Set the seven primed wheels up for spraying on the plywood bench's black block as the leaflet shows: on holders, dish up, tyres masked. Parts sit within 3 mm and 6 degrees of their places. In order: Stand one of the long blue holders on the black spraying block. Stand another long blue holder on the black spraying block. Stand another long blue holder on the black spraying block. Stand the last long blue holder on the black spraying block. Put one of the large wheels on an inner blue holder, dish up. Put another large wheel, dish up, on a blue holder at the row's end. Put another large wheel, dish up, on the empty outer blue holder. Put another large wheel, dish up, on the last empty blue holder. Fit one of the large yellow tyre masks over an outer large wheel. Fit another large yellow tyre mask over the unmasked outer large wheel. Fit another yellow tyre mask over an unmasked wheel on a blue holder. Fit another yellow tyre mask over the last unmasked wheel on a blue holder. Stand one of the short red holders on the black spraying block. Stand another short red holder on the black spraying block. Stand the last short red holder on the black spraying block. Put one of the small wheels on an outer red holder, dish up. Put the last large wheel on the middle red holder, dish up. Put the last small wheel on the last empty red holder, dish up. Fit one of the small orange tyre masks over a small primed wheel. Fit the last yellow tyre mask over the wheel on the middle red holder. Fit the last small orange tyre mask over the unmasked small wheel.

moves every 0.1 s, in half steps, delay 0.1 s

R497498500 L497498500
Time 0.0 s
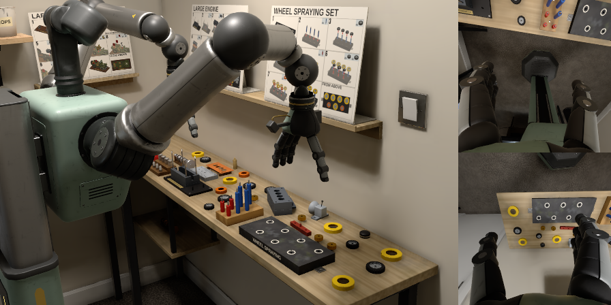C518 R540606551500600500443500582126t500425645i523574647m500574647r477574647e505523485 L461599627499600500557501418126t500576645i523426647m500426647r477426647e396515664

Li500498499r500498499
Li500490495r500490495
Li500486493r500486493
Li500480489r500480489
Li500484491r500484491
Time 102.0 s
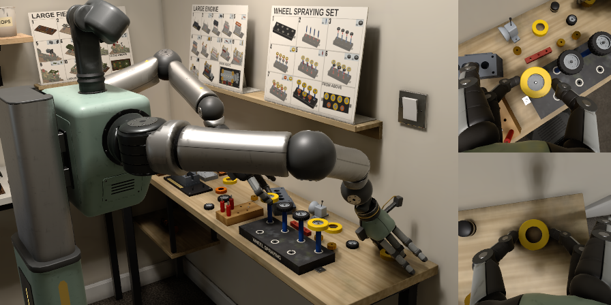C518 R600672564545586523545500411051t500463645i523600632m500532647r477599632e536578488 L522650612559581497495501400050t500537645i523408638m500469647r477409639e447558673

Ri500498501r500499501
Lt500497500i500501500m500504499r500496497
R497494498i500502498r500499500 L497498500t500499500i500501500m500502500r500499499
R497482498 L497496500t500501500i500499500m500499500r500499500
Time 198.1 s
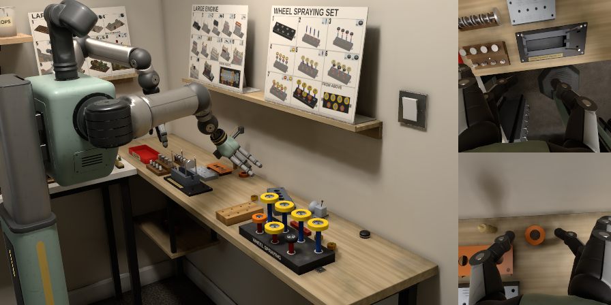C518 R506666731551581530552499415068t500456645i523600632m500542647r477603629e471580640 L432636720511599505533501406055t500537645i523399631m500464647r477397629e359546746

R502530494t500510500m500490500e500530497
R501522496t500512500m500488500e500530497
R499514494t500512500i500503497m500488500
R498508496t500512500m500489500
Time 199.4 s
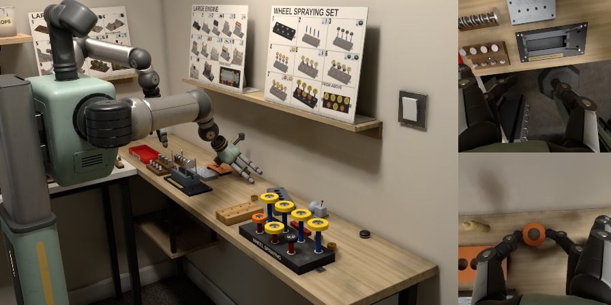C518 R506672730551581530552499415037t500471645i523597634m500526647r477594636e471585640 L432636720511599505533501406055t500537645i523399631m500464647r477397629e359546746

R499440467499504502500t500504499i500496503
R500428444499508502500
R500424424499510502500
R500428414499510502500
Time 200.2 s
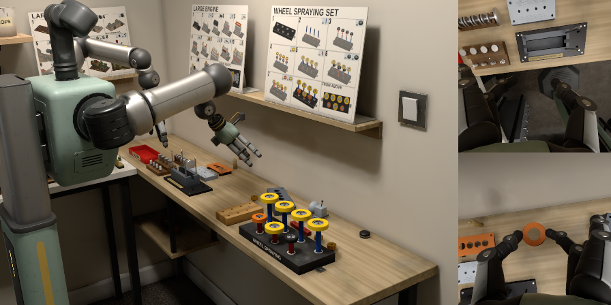C518 R507645705553581525543499410037t500471645i523591638m500526647r477593637e489561622 L432636720511599505533501406055t500537645i523399631m500464647r477397629e359546746

R508472388499508502500e515422434
R509478384498508503500e523450426
R511484383499506502500e523458423
R510488385497506500500e515456423
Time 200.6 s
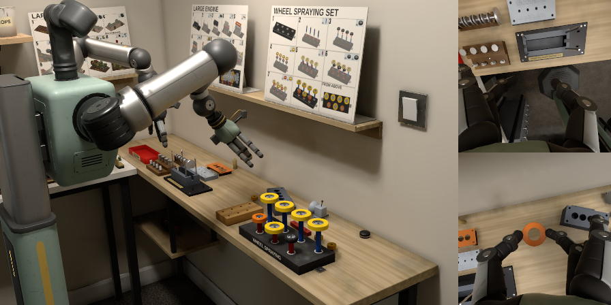C518 R508639682553582522538500408037t500471645i523591638m500526647r477593637e493545607 L432636720511599505533501406055t500537645i523399631m500464647r477397629e359546746

R510490385e515466420
R509492384499504502500
R509496386500504500500
R510498385500506500500
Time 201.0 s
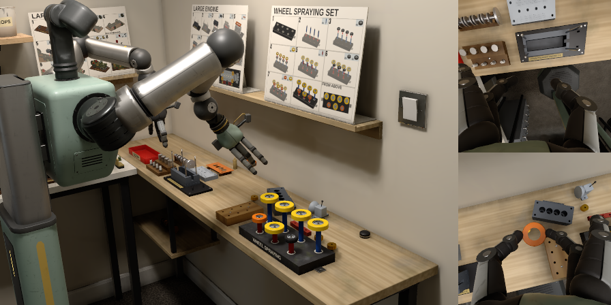C518 R510637658554582520536499407037t500471645i523591638m500526647r477593637e497537588 L432636720511599505533501406055t500537645i523399631m500464647r477397629e359546746

R512500386
R511498388498504499500e507506393
R513500384498506499500e500510385
R514500387
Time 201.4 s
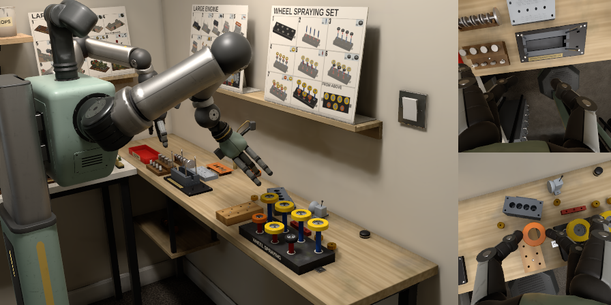C518 R513637633555582518533499406037t500471645i523591638m500526647r477593637e500538565 L432636720511599505533501406055t500537645i523399631m500464647r477397629e359547746

R515502388500506500500
R515504388500506500500
R512504413500506500500
R510504441e484568422
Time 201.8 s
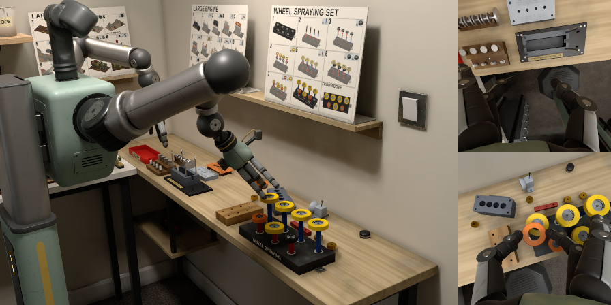C518 R517637609555582517529500404037t500471645i523591638m500526647r477593637e497546535 L432636720511599505533501406055t500537645i523399631m500464647r477397629e359547746

R510504455497504500500e493596434
R512504452497506500500e485588438
R517504431498508499500e460566425
R523506408500510497500e432564406
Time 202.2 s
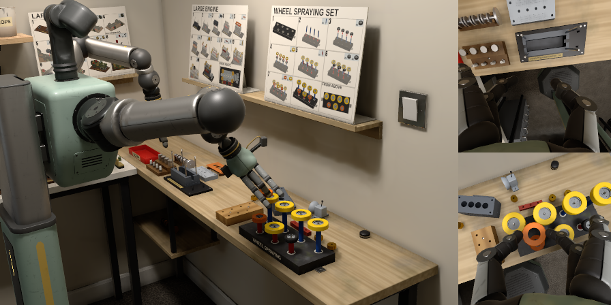C518 R520639597555582514526499404037t500471645i523591638m500526647r477593637e493564518 L433636720511599505533501406055t500537645i523399631m500464647r477397629e359547746

R528514398501514498500
R537522399501518498500
R541528411500518497500
R542534420500516497500
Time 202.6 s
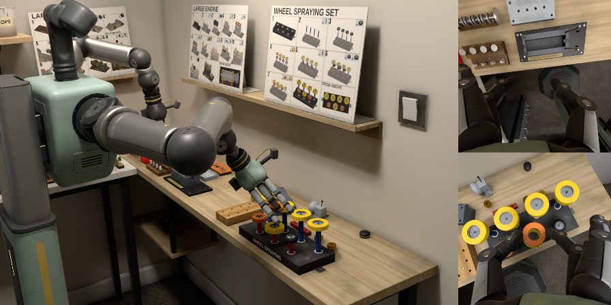C518 R527642576557581509517499401037t500471645i523591638m500526647r477593637e477579499 L432635720511599505533501406055t500537645i523399631m500464647r477397629e359547746

R530530440498512499500e458522473
R512520469e483502490
R500516493
R497520500
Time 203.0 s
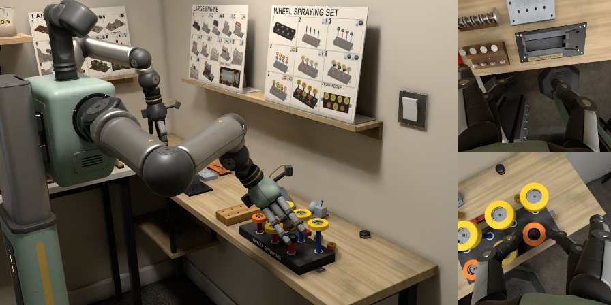C518 R534648564558581504508499400037t500471645i523591638m500526647r477593637e467584493 L433635720511599505533501406055t500537645i523399631m500464647r477397629e359546746

R499516502
R497508500
hold
hold
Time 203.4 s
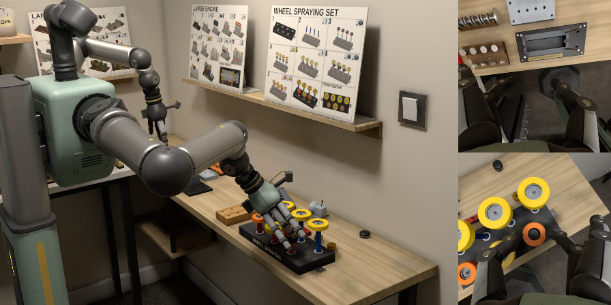C518 R534652564559581503508498400037t500471645i523591638m500526647r477593637e467584493 L433636720511599505533501406055t500537645i523399631m500464647r477397629e359547746

hold
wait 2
R498498503
hold
hold
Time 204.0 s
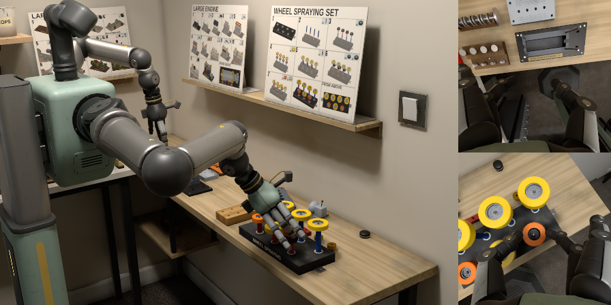C518 R534651564559581503508498400037t500471645i523591638m500526647r477593637e467584493 L433636720511599505533501406055t500537645i523399631m500464647r477397629e359547746

R497498500
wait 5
R497502500
R497508500
R498510499
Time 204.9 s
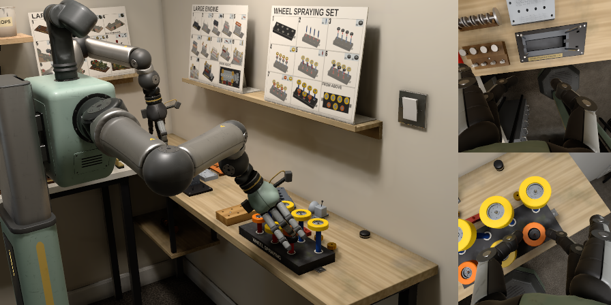C518 R533652564559581503508498400037t500471645i523591638m500526647r477593637e467584493 L433636720511599505533501406055t500537645i523399631m500464647r477397629e359547746

R498508499
R498508499
R497510500
R497514500
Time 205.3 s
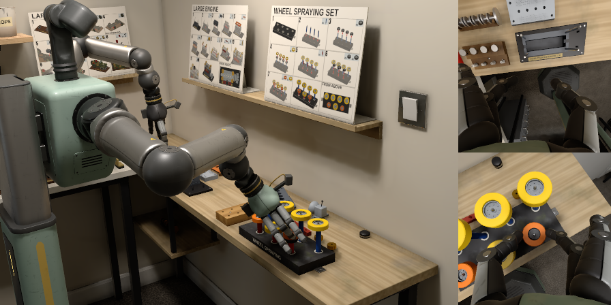C518 R534654564559581503508498400037t500471645i523591638m500526647r477593637e467584493 L433636720511599505533501406055t500537645i523399631m500464647r477397629e359547746

R497514500
R497508500
hold
hold
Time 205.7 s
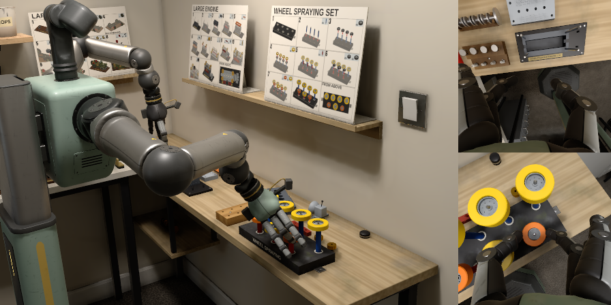C518 R534657564559581503508498400037t500471645i523591638m500526647r477593637e467584493 L433636720511599505533501406055t500537645i523399631m500464647r477397629e359547746

R498498499t500502500m500497499
R498496499t500500501m500499500
Rt500499500m500501500
R497496500
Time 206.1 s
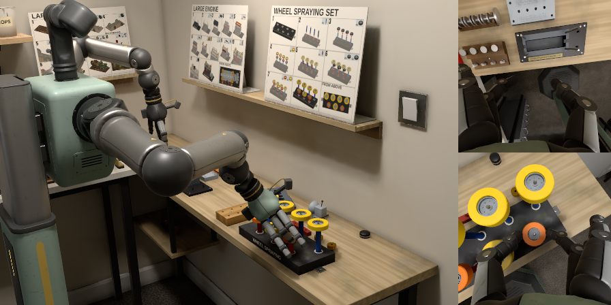C518 R534657564559581503508498400038t500471645i523591638m500526647r477593637e467584493 L433636720511599505533501406055t500537645i523399631m500464647r477397629e359547746

R497492500t500499499m500501500
R498486499t500498500m500501500
R498476499t500495500i500501500m500505500r500501500
R497472500t500492500i500506496m500509500r500505496
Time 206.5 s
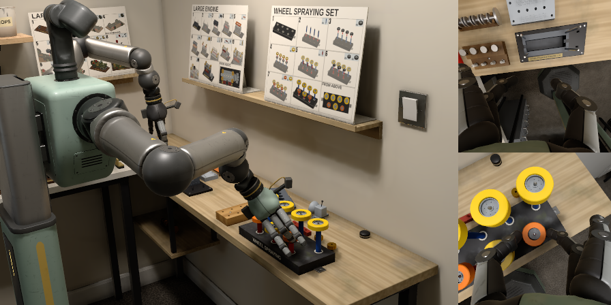C518 R534655564559581503508498400041t500469645i523591638m500528647r477593637e467584493 L433636720511599505533501406055t500537645i523399631m500464647r477397629e359547746

R497476498t500489500i500508494m500511500r500507494
R498480489502502501500t500488500m500512500r500504497
R498478462501502506500t500492500i500505496r500505496
R496474433500500510500i500504496
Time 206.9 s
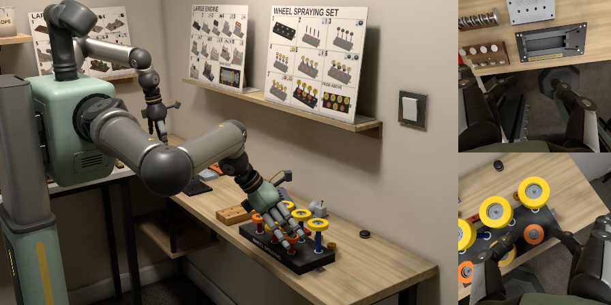C518 R533651563558581504508499400061t500460645i523598633m500538647r477595636e466584492 L433636720511599505533501406055t500537645i523399631m500464647r477397629e359547746

R493474412499500512500r500504497e431506469
R493474402498500513500i500503497r500504496e433486470
R494478405498500513500i500502498r500504496e445474481
R496480412498500513500e452472481
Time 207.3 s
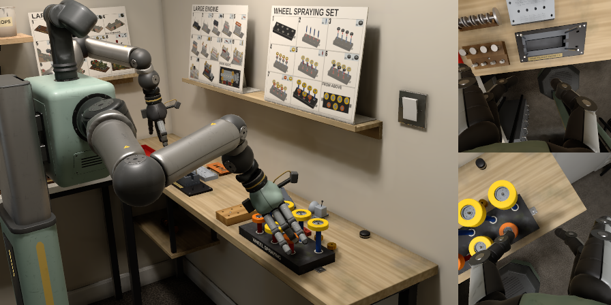C518 R533646546552586503508499400069t500456645i523599633m500543647r477599632e452586486 L432635720511599505533501406055t500537645i523399631m500464647r477397629e359547746

R496482419499500512500e462468488
R494484422499502512500e470466491
R496486433499502509500i500503498e477464494 Le500496500
R496490453498500506500e487468498
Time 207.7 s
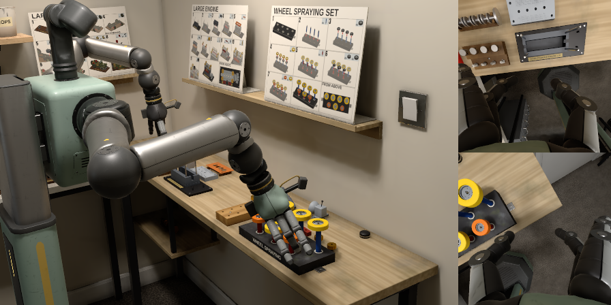C518 R532642527543590503508499400070t500456645i523598633m500543647r477602629e443579483 L433635720511599505533501406055t500537645i523399631m500464647r477397629e359546746

R496494478i500504496e497486500
Ri500503497e502496501
hold
hold
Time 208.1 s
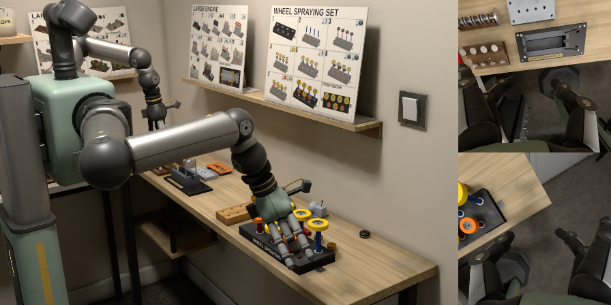C518 R532641521541591502508499400070t500456645i523601630m500543647r477602629e440575482 L433635720511599505533501406055t500537645i523399631m500464647r477397629e360546746

R497498500 L497486500t500502500m500498500
L497476500t500505500m500495500
L497482500t500507500m500493500
hold
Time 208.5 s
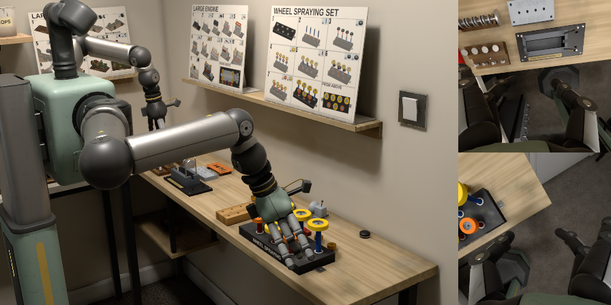C518 R532641521541591502508499400070t500456645i523602629m500543647r477602629e440575482 L433634720511599505533501406056t500538645i523399631m500464647r477397629e359545746

hold
L497502500
L497512500
L497520500
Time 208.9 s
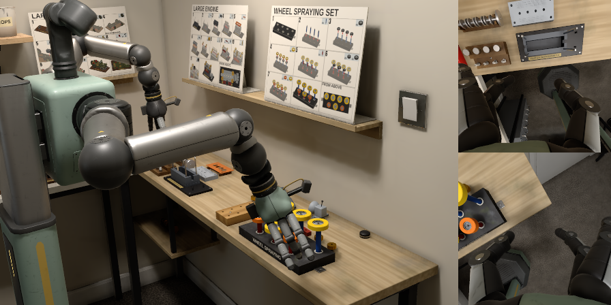C518 R532641521541591502508499400070t500456645i523602629m500543647r477602629e440575482 L433633720511599505533501406068t500544645i523399631m500458647r477397629e359545746

L497514500
hold
hold
hold
hold
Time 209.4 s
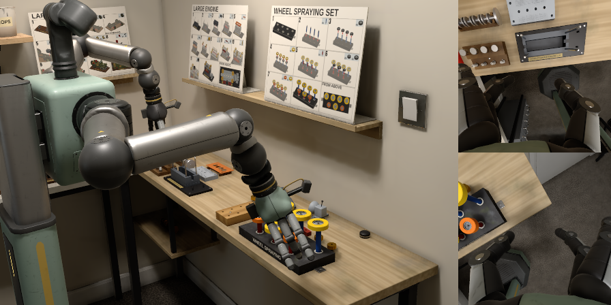C518 R532641521541591502508499400070t500456645i523602629m500543647r477602629e440575482 L433635720511599505533501406069t500544645i523399631m500458647r477397629e360546746

L496500502
hold
L496500502
hold
hold
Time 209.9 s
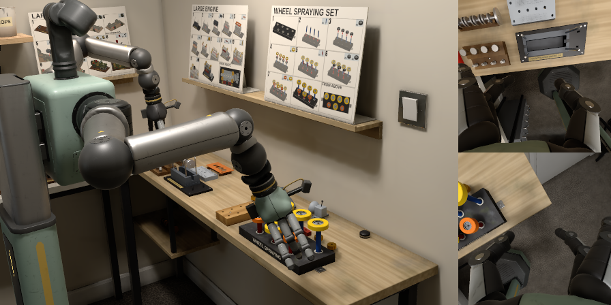C518 R532641521541591502508499400070t500456645i523602629m500543647r477602629e440575482 L432636720511599505533501406069t500544645i523399631m500458647r477397629e359546746

hold
hold
hold
hold
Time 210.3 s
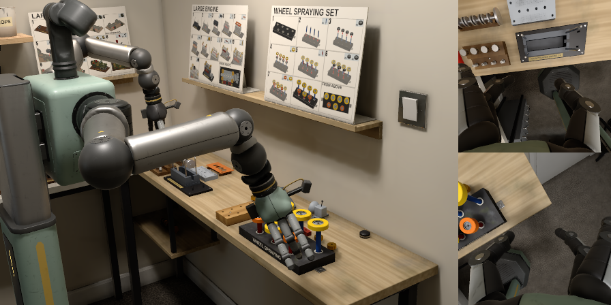C518 R532641521541591502508499400070t500456645i523602629m500543647r477602629e440575482 L432636720511599505533501406069t500544645i523399631m500458647r477397629e359546746

hold
hold
hold
hold
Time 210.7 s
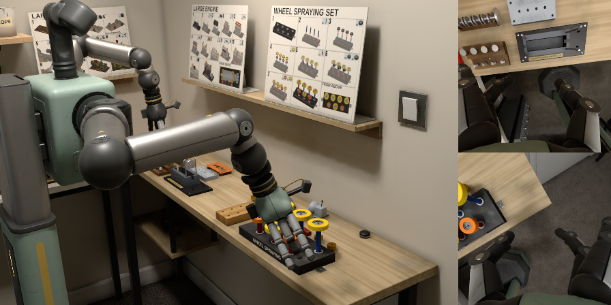C518 R532641521541591502508499400070t500456645i523602629m500543647r477602629e440575482 L432636720511599505533501406069t500544645i523399631m500458647r477397629e359546746

done
